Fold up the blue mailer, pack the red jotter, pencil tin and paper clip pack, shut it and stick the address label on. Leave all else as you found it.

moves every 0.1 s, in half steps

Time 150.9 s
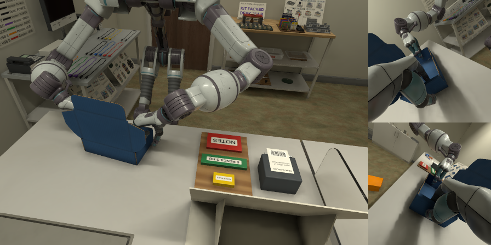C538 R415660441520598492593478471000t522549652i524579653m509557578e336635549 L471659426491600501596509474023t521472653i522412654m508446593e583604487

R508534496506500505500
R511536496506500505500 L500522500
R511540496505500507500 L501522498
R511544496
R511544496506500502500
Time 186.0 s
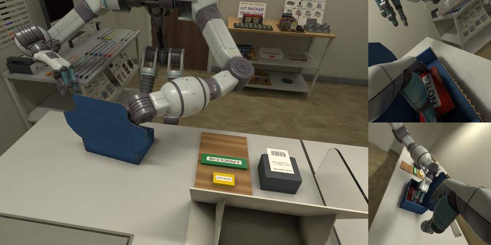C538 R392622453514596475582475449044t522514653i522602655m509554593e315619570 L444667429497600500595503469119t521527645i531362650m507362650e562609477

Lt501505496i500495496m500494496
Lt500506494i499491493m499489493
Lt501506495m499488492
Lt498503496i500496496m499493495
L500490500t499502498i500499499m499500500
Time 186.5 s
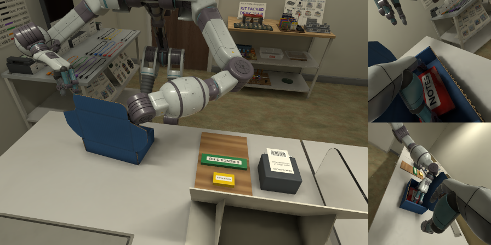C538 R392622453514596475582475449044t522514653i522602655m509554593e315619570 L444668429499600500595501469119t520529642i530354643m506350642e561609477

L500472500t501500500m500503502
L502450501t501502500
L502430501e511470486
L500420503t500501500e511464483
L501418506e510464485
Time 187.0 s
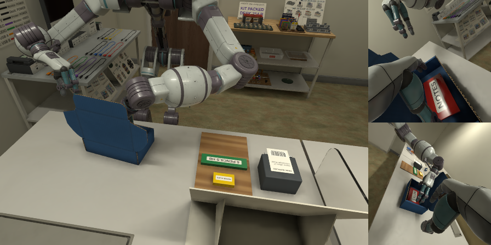C538 R392622453514596475582475449044t522514653i522602655m509554593e315619570 L444651429499600500595501469119t521530642i530354643m506353644e564603474

L501424506
L502436504
L500456503
L502480501
hold
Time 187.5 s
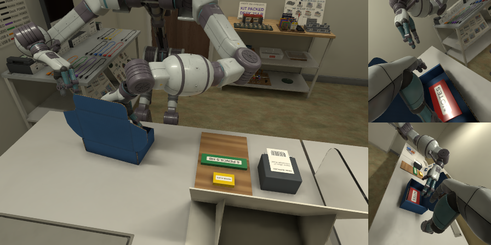C538 R392622453514596475582475449044t522514653i522602655m509554593e315619570 L445639430499600500595501469119t521530642i530354643m506353644e565598472

L500498500
hold
hold
hold
L527498496500492500500t500496503i500504503m500503503
L558496493500484500500t500493504i500507505m500507505
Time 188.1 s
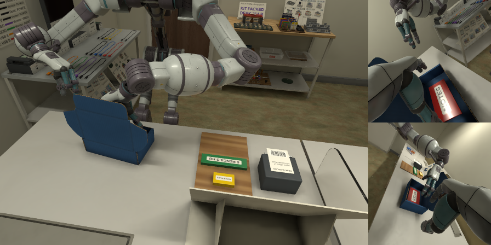C538 R392622453514596475582475449044t522514653i522602655m509554593e315619570 L446639430499600500596501471119t521530643i530354643m506354644e567597473

L596494491502476501500t500490506i500510507m500510507e585484544
L620492490502468501500t500491505i500511507m500511507e605476558
L635490484500460500500i500511507m500511506e615472571
L635492481500454500500t500496503i500511505m500511504e610470577
L627494475500446500500t500496503i500512503m500511502e600466580
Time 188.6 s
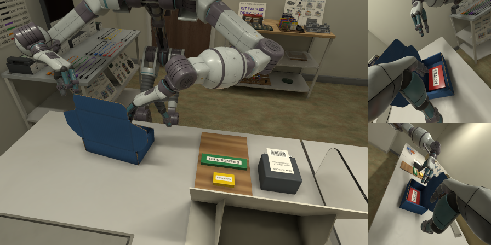C538 R393622453514596475582474449044t522514653i522602655m509554593e315619570 L478637426499600500600501503119t521518650i530369653m506370654e594591489

L615498473500440500500t500493503i500512501m500511500e586464575
L604500471500438500500t500491503i500509500m500511500
L594502471500436500500t500490502m500511500
L588502472500436500500t500490501i500505499m500511500
R500500500 L587502470500438500500t500491500i500507499m500511500
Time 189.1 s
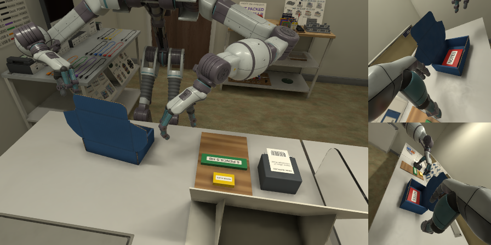C538 R392622453514596475582474449044t522514653i522602655m509554593e315619570 L505637418499600500581501558099t521505654i530385655m506387655e612583507

L587502470500438500500t500491500i500509500m500510500
L587504470500438500500t500490500i500504500m500505500
L585504469498436499500t500489500i500505500m500503500
L586504467500438497500t500490500i500504500e516484521
L591512468500444497500t500497500i500504500
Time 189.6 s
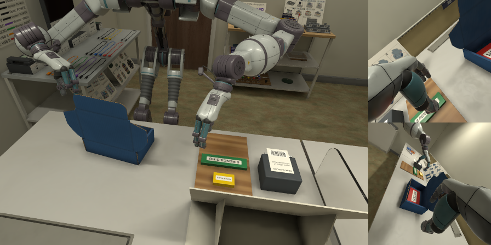C538 R393622453514596475582474449044t522514653i522602655m509554593e315619570 L528637410499600500536501593074t521490653i530395655m506396655e619578516

L591520468500452497500t500497500
L578530474500472497500t500499500m500502500
L560530477498490499500t500495500i500503500m500503500
L534522487t500499500i500501500m500501500
L512510495t500498500i500501500
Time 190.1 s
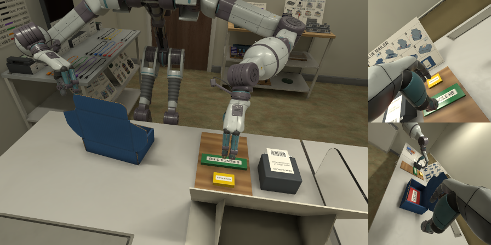C538 R393622453514596475582475449044t522514653i522602655m509554593e315619570 L546643403499600499514501599067t521486654i530398655m506399655e621577520

Lt500501500i500499500m500498500
Lm500499500
hold
hold
L501534506
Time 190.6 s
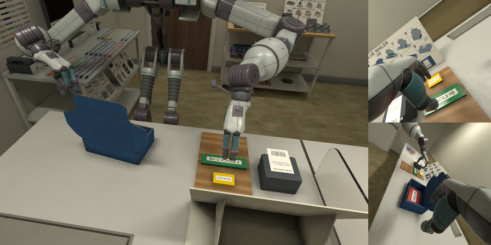C538 R393622453514596475582475449044t522514653i522602655m509554593e315619570 L547644403500600499514501599069t521487654i530398655m506397655e621577520

L501566511
L501586514e496522505
L503584513e494520501
L501570508
L499550504
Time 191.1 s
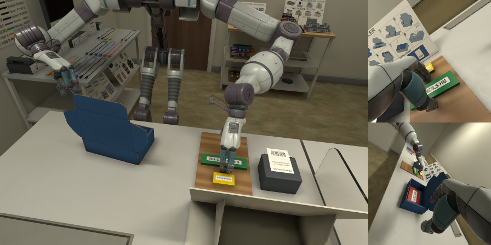C538 R393622453514596475582475449044t522514653i522602655m509554593e315619570 L547664406499600499514501599069t521487653i530398655m506398655e620582521

L500526500
L500520503
hold
Lt501499500
L502520501
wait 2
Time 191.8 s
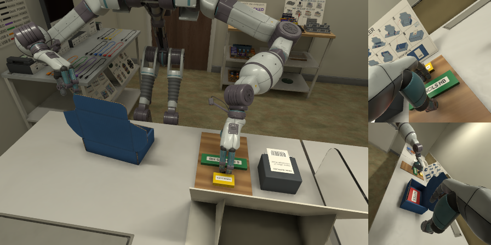C538 R392622453514596475582474449044t522514653i522602655m509554593e315619570 L547664406500600499514501599069t521487653i530398655m506397655e620583520

Lt501496500i500503500m500504500
Lt501493500i500507500m500507500
Lt500489500i500510500m500510500
Lt500488500i500511500m500511500
Li500512500m500511500
Lt501487500i500513500m500506500
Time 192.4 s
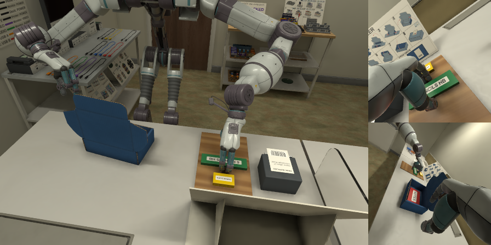C538 R392622453514596475582474449044t522514653i522602655m509554593e315619570 L547664406499600500514501599056t520485653i530407655m506410655e620583520

Li500507500m500505500
Lt501488500i500507499m500499500
Lt501487500
Lt501497499m500501499
Lt501494499i500506499m500504499
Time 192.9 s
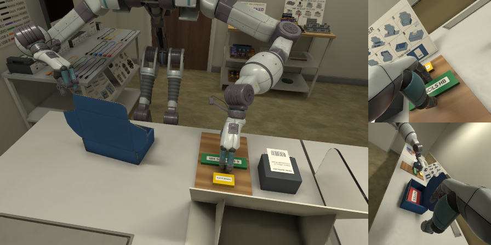C538 R392622453514596475582474449044t522514653i522602655m509554593e315619570 L547664407499600500514500599048t521481654i530413655m506412655e620583520

Lt501490498i500508498m500505499
L500508500498500499500
L502486501t501488499i500507499
L498448499m500503499
L494402501
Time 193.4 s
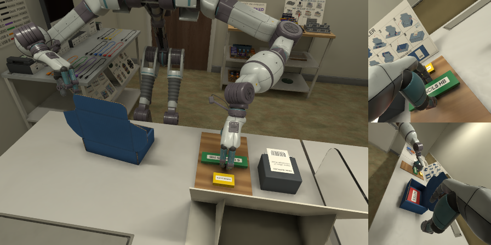C538 R393622452514596475582475449044t522514653i522602655m509554593e315619569 L547660406500600500514500599046t521481653i530415655m506415654e621582521

L471392510498502499500
L430410522500506500500e496484483
L396442531502508501500e483504468
L378468535503510500500
L371488537501510498500
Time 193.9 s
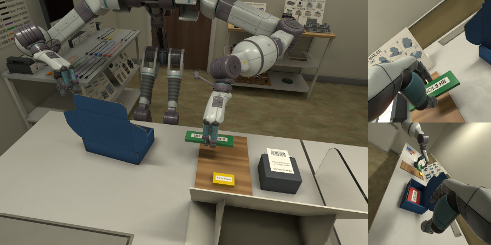C538 R392622453514596475582475449044t522514653i522602655m509554593e315619570 L527640413500600499519501598046t521481653i530415655m506415654e618580516

L370488538500510500500
L370490541500510500500e449542442
L372490540500510500500e440540438
L370492535502510501500e431546436
L367496533503508500500e421550432
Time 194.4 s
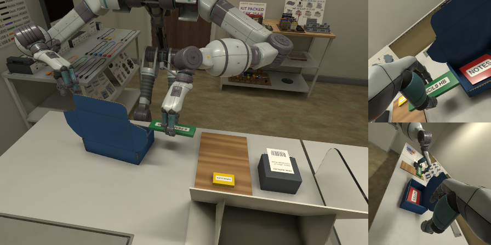C538 R393622453514596475582475449044t522514653i522602655m509554593e315619569 L493637423499600499527501596046t521481653i530415655m506415654e603592500

L368502529501506498500e409550431
L367510523500504500500e400550433
L370514517e395548439
L374516515500502500500e392544445
L392514512e403536457
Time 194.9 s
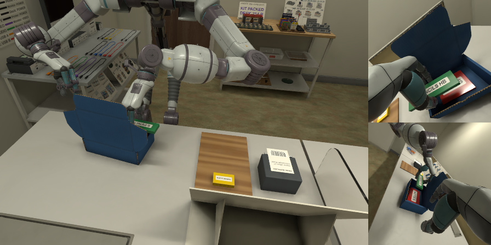C538 R392622453514596475582475449044t522514653i522602655m509554593e315619569 L458639429500600500530501595046t521481653i530415655m506415654e576605483

L414514510e423528468
L444506505e450514479
L476504504
L494500501
hold
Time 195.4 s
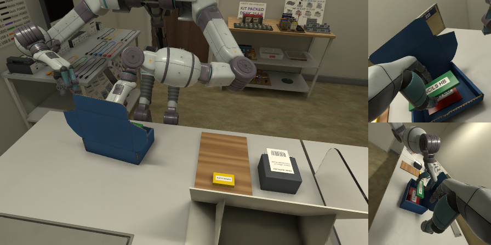C538 R392622453514596475582475449044t522514653i522602655m509554593e315619570 L445642430500600499530501595046t521481653i530415655m506415654e564609478

hold
hold
L495530493
L492560488
L494580492
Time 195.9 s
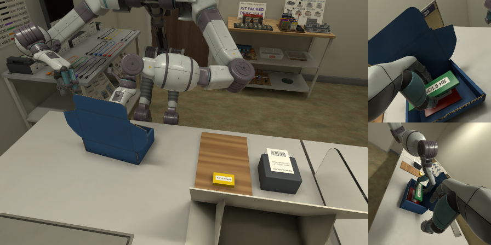C538 R392622453514596475582475449044t522514653i522602655m509554593e315619570 L444650428500600500530500595046t521481653i530415655m506415654e563612479

L497582497e499528520
L499570502e502522517
L500548500e503516513
L500526500
L500510500
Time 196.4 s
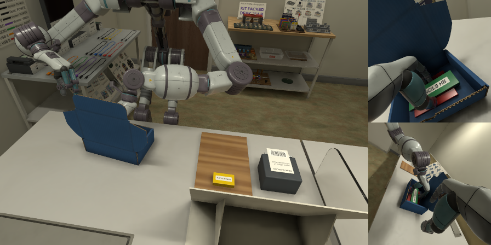C538 R393622453514596475582475449044t522514653i522602655m509554593e315619570 L443662428499600499530501595046t521481653i530415655m506415654e563617483

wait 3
Lt501492500i500505499m500502500
Lt500497500i500502500m500501500
Lt500501500i500499500m500499500
hold
Lt500501500i500499500m500499500
Lt500501500i500498500m500498500
Lt500503500i500496500m500496500
Lt501507500i500490500m500489500
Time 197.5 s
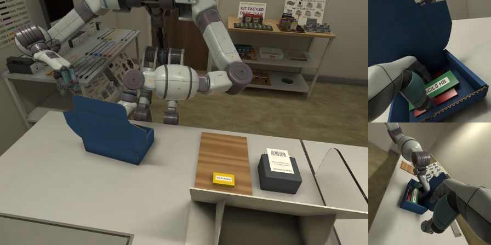C538 R393622453514596475582475449044t522514653i522602655m509554593e315619570 L443662428499600500530501595049t520483653i530413654m506413654e563617483

Li500485500m500486500
L500508500498500499500i500485500m500486500
Li500488500m500489500
Lt500498500
Lt500495500
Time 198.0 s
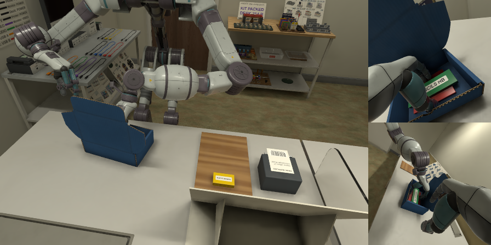C538 R393622453514596475582475449044t522514653i522602655m509554593e315619570 L443663428499600498530502595069t521488653i530398654m506398654e563617483

Lt500494500i500498500m500498500
Lt500495500m500499500
L501506498i500502500m500501500
Lt500499500i500501500m500500501
Lt500496500i500503500m500501500
Lt500492499i500506500m500502500
Lt501490499i500507500m500503500
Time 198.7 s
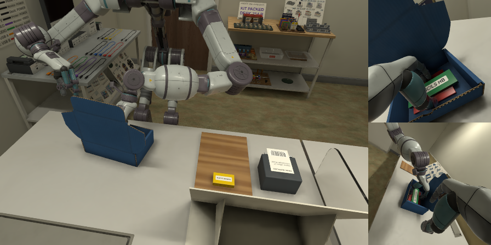C538 R392622453514596475582475449044t522514653i522602655m509554593e315619570 L443663428499600498530502595061t521481653i530399654m506399654e563617483

L500502500m500503500
L500478500
L501446498
L503406500t499505501i500499501e502460473
L516386503e510450472
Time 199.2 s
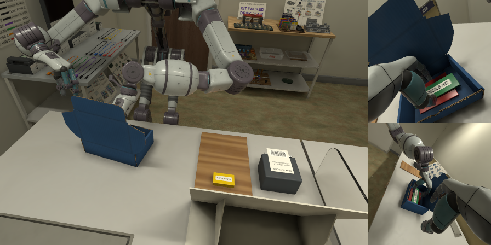C538 R392622453514596475582475449044t522514653i522602655m509554593e315619570 L444652428499600499530501595051t522475652i530405654m506402654e564613481

L561404498501498498500i500498500e551450495
L610444495503496500500e594454528
L639472488e620454552
L647484481500496500500t500501500e621452563
L645492469500494500500e609452566
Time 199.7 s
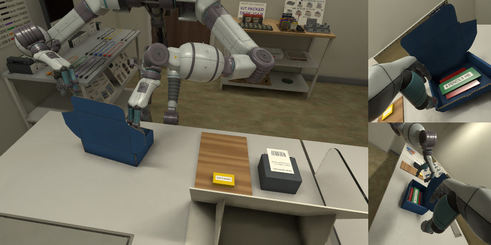C538 R393622453514596475582474449044t522514653i522602655m509554593e315619570 L471637426500600499528502596058t521481653i530403654m506402654e587601488

L637496452503492500500e593452561
L629498435503492500500e570456550
L622502421500492500500e554462539
L620504414500490500500e540466530
L618504413500490500500e531472523
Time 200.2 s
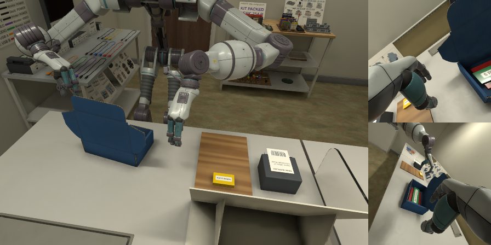C538 R393622453514596475582474449044t522514653i522602655m509554593e315619570 L505637408500600500521500598058t521481653i530403654m506402654e605590501

L616500412498490499500e524476518
L614504415498492499500e519484515
L610510417497492500500e511488509
L601522425497494500500e505494504
L581530442
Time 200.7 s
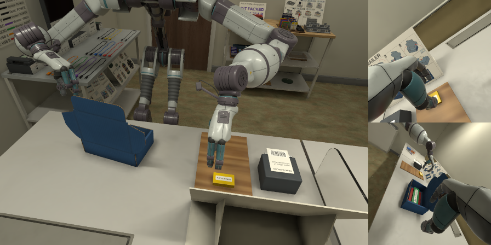C538 R393622453514596475582475449044t522514653i522602655m509554593e315619570 L535639386500600500514500599058t521481653i530403654m506402654e609585503

L557530459498498499500
L529522477
L509508492
L501500498
hold
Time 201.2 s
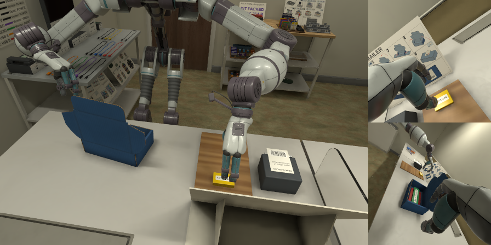C538 R392622453514596475582475449044t522514653i522602655m509554593e315619570 L543643380500600499513501599058t521481653i530403654m506402654e608586503

hold
hold
L504530514t500504500i500496500m500497500
L510558526t500505500m500496500
L511580525t500504500i500496500
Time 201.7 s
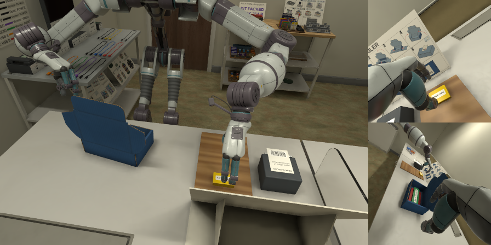C538 R392622453514596475582475449044t522514653i522602655m509554593e315619570 L544651383500600499513501599065t521485653i530400654m506399654e609587505

L507582511
L500572503e493520502
L499550502
L500524500
L500510500
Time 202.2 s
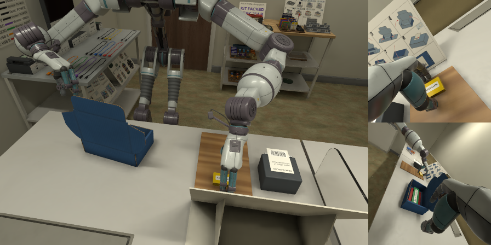C538 R392622453514596475582475449044t522514653i522602655m509554593e315619570 L545664384500600499513501599067t521486653i530398654m506398654e608592506

hold
hold
hold
Lt501495500i500504500m500503500
Lt501492500i500507500m500506500
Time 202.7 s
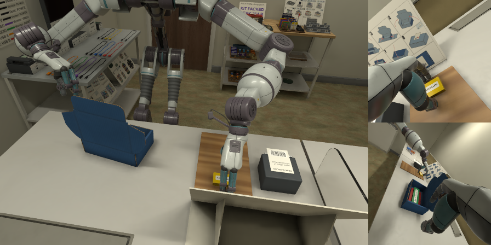C538 R392622453514596475582475449044t522514653i522602655m509554593e315619570 L545664384500600500513500599065t521485653i530400654m506400654e608592506

Lt501489500i500510500m500510500
Lt500488500i500502500m500511500
L500510500t500488500i500498500m500511500
Lt500488499m500510500
Lt501488499i500497500m500504500
